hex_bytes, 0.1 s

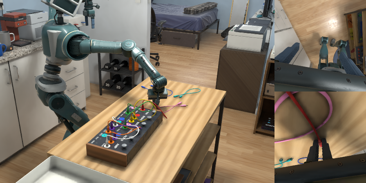R 115 805 1638, -7 86 50, -99 0 -14, 11. L -362 480 2323, 0 100 0, 51 0 -86, 110. Base. Camera 1621, 0 41 91, 100 -1 0

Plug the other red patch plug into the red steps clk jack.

7C58107707F181B7E5FF0800800800800800800000800800800
